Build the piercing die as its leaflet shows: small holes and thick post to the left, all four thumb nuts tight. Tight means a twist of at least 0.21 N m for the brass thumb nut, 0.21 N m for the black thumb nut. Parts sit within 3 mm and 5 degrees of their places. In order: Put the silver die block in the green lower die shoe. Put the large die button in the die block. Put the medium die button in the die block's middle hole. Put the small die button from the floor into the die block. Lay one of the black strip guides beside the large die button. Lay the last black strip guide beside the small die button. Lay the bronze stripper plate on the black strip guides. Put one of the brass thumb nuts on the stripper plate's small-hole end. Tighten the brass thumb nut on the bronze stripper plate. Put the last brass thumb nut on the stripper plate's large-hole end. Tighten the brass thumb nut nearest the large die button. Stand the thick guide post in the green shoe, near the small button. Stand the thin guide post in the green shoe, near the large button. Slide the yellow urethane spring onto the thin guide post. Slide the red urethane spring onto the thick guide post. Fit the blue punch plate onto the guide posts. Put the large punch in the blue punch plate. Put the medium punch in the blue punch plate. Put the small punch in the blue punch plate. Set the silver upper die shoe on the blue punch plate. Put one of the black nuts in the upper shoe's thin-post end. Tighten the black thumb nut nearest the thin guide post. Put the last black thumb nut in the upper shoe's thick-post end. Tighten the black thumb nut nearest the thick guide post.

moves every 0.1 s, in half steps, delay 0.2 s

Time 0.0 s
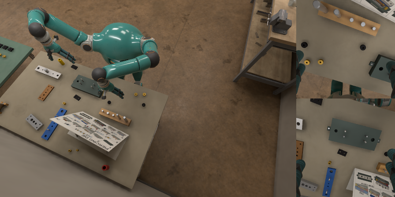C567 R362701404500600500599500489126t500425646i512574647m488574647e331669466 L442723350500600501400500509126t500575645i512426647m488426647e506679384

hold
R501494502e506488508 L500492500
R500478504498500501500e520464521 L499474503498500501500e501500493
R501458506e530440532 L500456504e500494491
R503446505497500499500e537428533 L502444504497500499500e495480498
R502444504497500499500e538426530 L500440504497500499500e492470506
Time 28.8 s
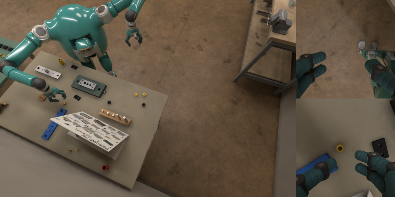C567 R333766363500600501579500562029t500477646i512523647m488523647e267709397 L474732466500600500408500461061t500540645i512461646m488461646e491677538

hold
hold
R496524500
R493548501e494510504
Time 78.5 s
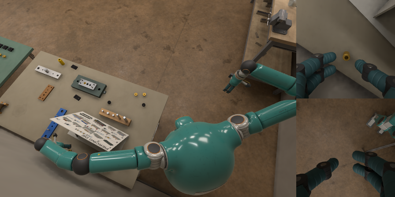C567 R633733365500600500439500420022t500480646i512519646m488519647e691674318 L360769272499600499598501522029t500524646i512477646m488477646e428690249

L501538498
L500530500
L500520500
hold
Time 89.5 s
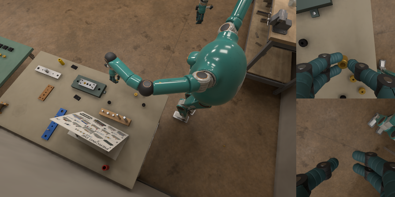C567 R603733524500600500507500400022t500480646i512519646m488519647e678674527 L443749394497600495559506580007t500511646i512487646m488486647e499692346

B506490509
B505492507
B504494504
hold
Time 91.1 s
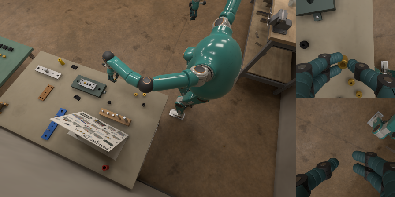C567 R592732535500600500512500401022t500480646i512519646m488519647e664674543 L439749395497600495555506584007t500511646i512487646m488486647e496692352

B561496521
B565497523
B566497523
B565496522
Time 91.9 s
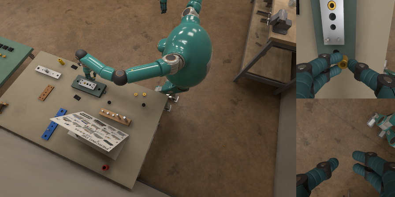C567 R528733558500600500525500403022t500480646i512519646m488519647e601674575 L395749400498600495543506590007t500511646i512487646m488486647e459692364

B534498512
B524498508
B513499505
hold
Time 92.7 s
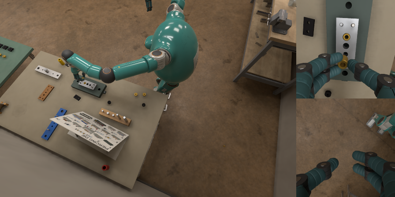C567 R501733565500600500531500405022t500480646i512519646m488519647e573674586 L377749400499600495538506592007t500511646i512487646m488486647e443692367

hold
hold
hold
L500516500
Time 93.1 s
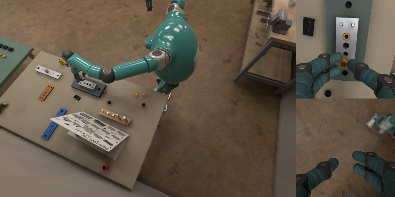C567 R501733565500600500531500405022t500480646i512519646m488519647e573674586 L377749400499600494538506592007t500511646i512487646m488486647e443692367

L499536503
L497556503
L496564501
L496560501
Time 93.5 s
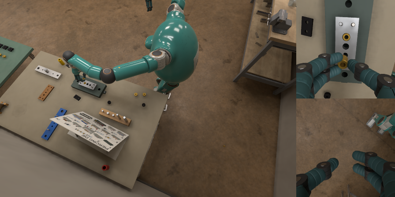C567 R501733565500600500531500405022t500480646i512519646m488519647e573674586 L377753400499600494538506592007t500511646i512487646m488486647e443694367

L498544501
L500524500
L500508500
Li500502499m500505498
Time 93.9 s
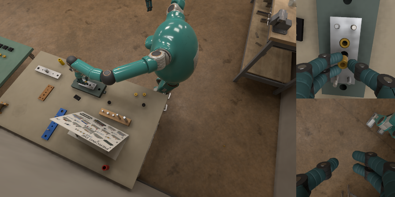C567 R501733565500600500531500405022t500480646i512519646m488519647e573674586 L376765400499600494538506592007t500511646i512487646m488486647e442700368

hold
hold
L498502501
L498506501502500499500
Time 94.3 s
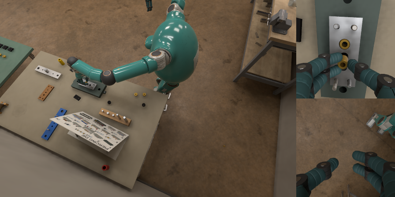C567 R501733565500600500531500405022t500480646i512519646m488519647e573674586 L376766400499600494538506592007t500511646i512487646m488486647e442700368

L500508500
L500510500
L500510500
L500512500
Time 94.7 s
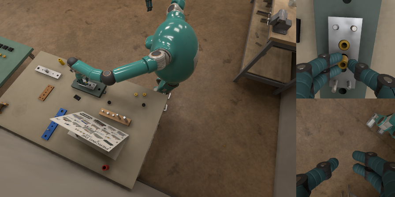C567 R501733565500600500531500405022t500480646i512519646m488519647e573674586 L376767401499600495538505592007t500511646i512487646m488486647e442701368

L499510498
L499510498
Lt500495498i500504499m500505498
L500502500
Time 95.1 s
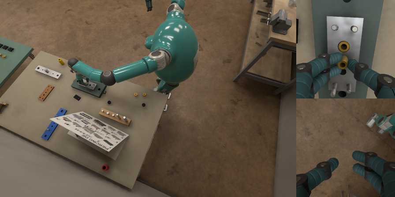C567 R501733565500600500531500405022t500480646i512519646m488519647e573674586 L376770400499600495538505592007t500511645i512487646m488486647e442702368

hold
hold
Lt500497499i500502499m500503499
Lt500499500i500499500m500500501
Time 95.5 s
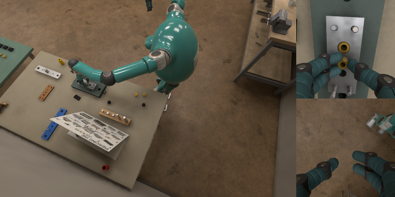C567 R501733565500600500531500405022t500480646i512519646m488519647e573674586 L376771400499600495538505592007t500511645i512487646m488486646e442702368

Lt500502500i500498500m500498500
Lt500503500i500497500m500497500
Lt500504500i500496500m500496499
Lt500504500i500496500
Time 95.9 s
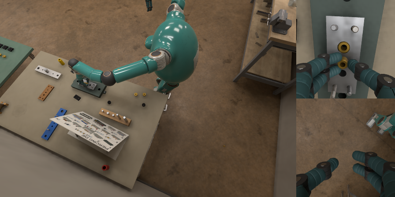C567 R501733565500600500531500405022t500480646i512519646m488519647e573674586 L376771400499600495538505592009t500512646i512486646m488485647e442702368

Lt500505500i500498500m500499500
hold
L500496500i500501500
L500490500
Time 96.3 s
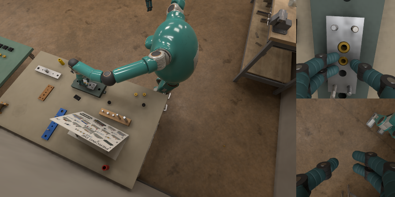C567 R501733565500600500531500405022t500480646i512519646m488519647e573674586 L376771400499600495538505592016t500516646i512482646m488482646e442702368

L501482502
L503476501
L500478500
L500488500
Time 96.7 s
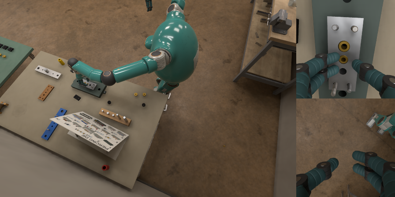C567 R501733565500600500531500405022t500480646i512519646m488519647e573674586 L376769400499600495538505592019t500519646i512483646m488482647e442701368

hold
L500500500
hold
R500500500500496500500t500492500i500508500m500508500 L500492500t500508500i500492500m500492500
R500500500500488500500t500483500i500517500m500516500 L500478500t500516500i500483500m500484500
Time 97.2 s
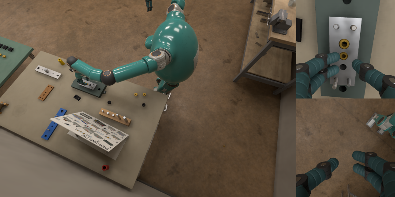C567 R501733565500600500531500405022t500480646i512519646m488519647e573674586 L376765401499600495538505592019t500519646i512483646m488482647e442700368

R500500500500478500500t500476500i500524500m500524500 L507466496t500524500i500476500m500476500
R500500500500470500500t500473500i500527500m500527500 L517460486i500480500
R500500500500464500500t500473500i500528500m500529500 L533452471
R500500500500462500500t500473500i500527500m500528500 L551442454502504499500
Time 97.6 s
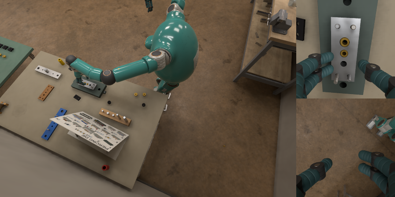C567 R501733565500600500539500408049t500466646i512532647m488532647e573674586 L377761400499600495538505592046t500532646i512469647m488469647e443698367

R502500499500462500500t500482499i500519499m500519499 L564438444
R502500499500462500500t500490499i500511499 L568438438501504497500
R500500500500464500500t500496499 L570442438501506497500m500499500
R498500501500464500500 L568444438501506497500
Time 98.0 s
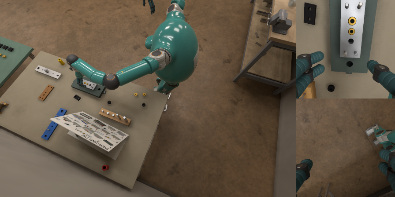C567 R501733565500600500563500422113t500434646i512564647m488565647e573674586 L387749391498600496539505592069t500543646i512457647m488458647e451691354

R500500500500462500500 L570446438501506497500
R500500500500462500500 L572446435501506497500
R500500500500464500500 L573448433501504497500
R500500500500464500500 L572450435501504497500
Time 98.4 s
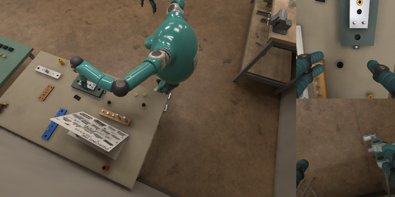C567 R501733565500600500583500444120t500431645i512568646m488568646e573674586 L402736378499600497544503590069t500544646i512457647m488457647e466684341

R500500500500466500500t500501500 L572450435501506497500
R500500500500474500500 L572452435501506497500
R500500500500484500500 L574454435501506497500
L575456432e581494478
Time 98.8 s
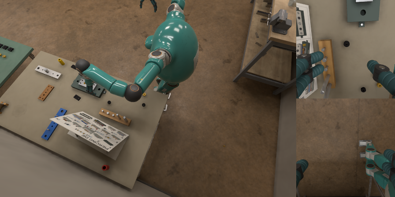C567 R501733565500600500595500468120t500430645i512568646m488568646e573674586 L418725363499600498547502588069t500544646i512457647m488457647e484679331

R500500500500498500500 L575456432501504497500
L575460432501506497500
L567472439499506498500
L554490451499504498500
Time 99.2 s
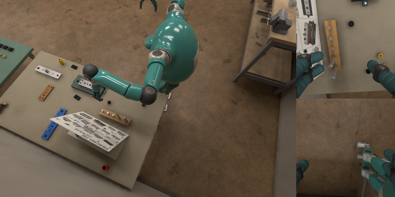C567 R501733565500600500597500475119t500431645i512568646m488568646e573674586 L433716350500600499550501587069t500544646i512457647m488457647e503677327

R500500500 L535500470
L513502488
L501500497
L498500501500500500500
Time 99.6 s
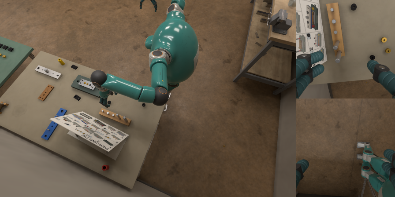C567 R501733565500600500597500476119t500431645i512568646m488568646e573674586 L447711338501600499553500585069t500544646i512457647m488457647e516677326

hold
L500500500 B497501502
B491503507
B481505514
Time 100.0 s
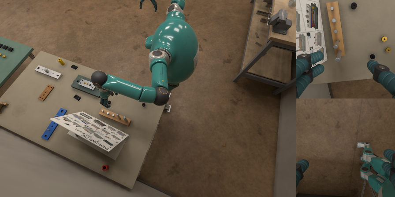C567 R501733565500600500597500476119t500431645i512568646m488568646e573674586 L447711338501600499553500585069t500544646i512457647m488457647e516676326

B471507521
B462510528
B454512534
B447513539
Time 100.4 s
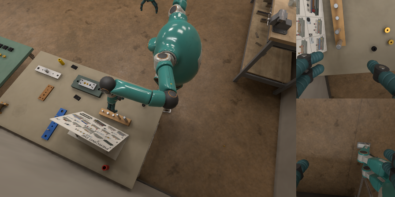C567 R503733560501600500598499479119t500431645i512568646m488568646e575674583 L458712330501600499550500587069t500544646i512457647m488457647e528676321

B442514543
B438515546
B436515548
B435515549
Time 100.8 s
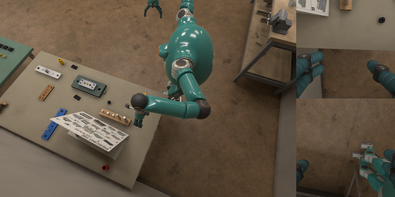C567 R511733542501600500600499491119t500431645i512568646m488568646e579674574 L493712309501600500539500592069t500544646i512457647m488457647e564676308

B436515548
B438515546
B442514543
B447513540
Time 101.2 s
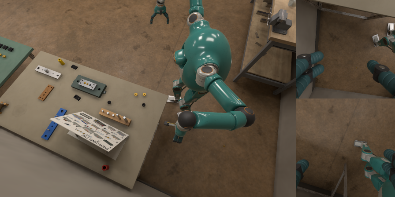C567 R525733522500600500600500506119t500431645i512568646m488568646e587674564 L542712289501600500525500597069t500544646i512457647m488457647e611676298

B454511535
B462509529
B471507522
R496502501500500500500 B480506515
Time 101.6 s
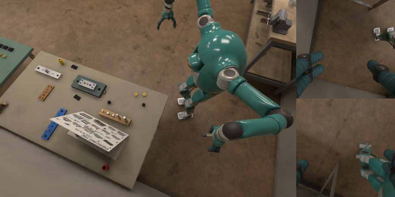C567 R539733506500600500598500519119t500431645i512568646m488568646e594674556 L587711277501600500512500599069t500544646i512457647m488457647e651676296

B490503507
B497502503
B496504504
B491509510
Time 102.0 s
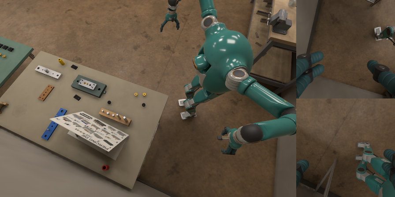C567 R544733502500600500597500523119t500431645i512568646m488568646e598674554 L601711275501600500508500600069t500544646i512457647m488457647e667677296

B485514515
B479519520
B474523524
B471526528
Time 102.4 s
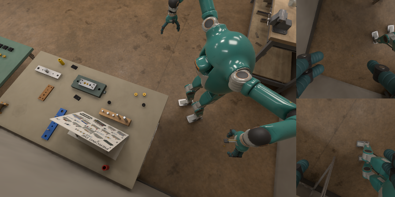C567 R546733496500600500597500526119t500431645i512568646m488568646e598674550 L610711271501600500505500600069t500544646i512457647m488457647e674676294

B468528531
B465530534
B463532537
B461534538
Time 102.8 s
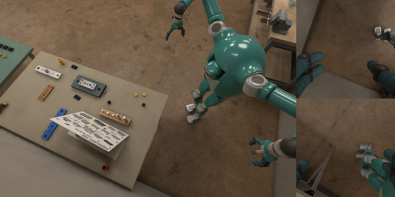C567 R555733479500600500594500535119t500431645i512568646m488568646e602674538 L639711260501600500496500600069t500544646i512457647m488457647e699676290

B460535539
B459536540
B460535540
B461535539
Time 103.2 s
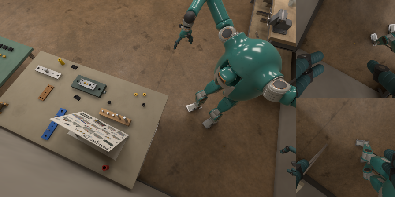C567 R567733460500600500590500544119t500431645i512568646m488568646e609674523 L673711252501600500486500599069t500544646i512457647m488457647e734676287

B462533537
B464531535
B467529532
B471526529
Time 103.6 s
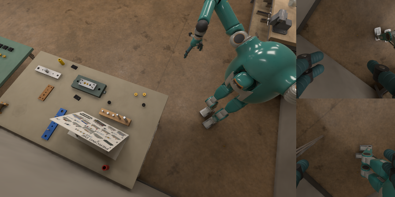C567 R585733438500600500583500556119t500431645i512568646m488568646e617674508 L719712246501600500472500596069t500544646i512457647m488457647e770676289

B474523525
B478520521
B483516517
B488511513
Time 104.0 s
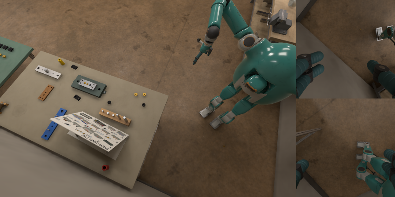C567 R599733426500600500578500563119t500431645i512568646m488568646e625674497 L748712245501600500464500593069t500544646i512457647m488457647e796676293

B493507508
hold
hold
hold
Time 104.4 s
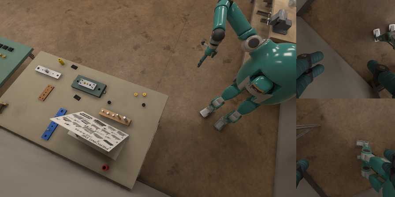C567 R604733421500600500576500565119t500431645i512568646m488568646e628674492 L759711246501600500461500592069t500544646i512457647m488457647e808676296

hold
hold
hold
hold
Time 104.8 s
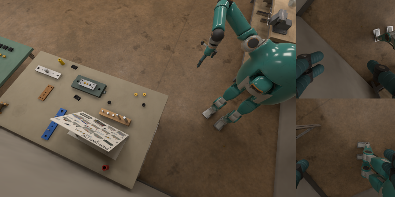C567 R604733422500600500576500565119t500431645i512568646m488568646e628674492 L758711246501600500461500592069t500544646i512457647m488457647e808676295

R497502500500502500500t500501500i500499500m500499500 L497504500i500501500m500501500
R496512502500508500500t500509500i500490500m500490500 L492522501500494500500t500491500i500509500m500509500
R490526503500516500500t500512500i500488500m500488500 L483544502500488500500t500488500i500512500m500512500
R484540505500526500500t500511500i500488500m500488500 L473570502500484500500i500511500m500511500
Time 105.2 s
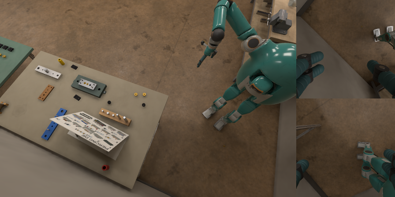C567 R603733422500600500577500564118t500432645i512567646m488567647e628674492 L758712246501600500461500592069t500544646i512458647m488458647e808676295

R478550509500534500500t500507500i500488500m500488500 L463590502500478500500t500497499i500503500m500503500
R477556510500536500500t500505500i500488500m500488500 L459600501500476500500t500497500i500503500m500503500
R476556509500538500500t500504500i500488500m500488500 L459602501500476500500t500496499e485504476
R478556509500538500500t500506500i500488500m500488500 L460602503499478502500t500493499i500505499m500505499e482508474
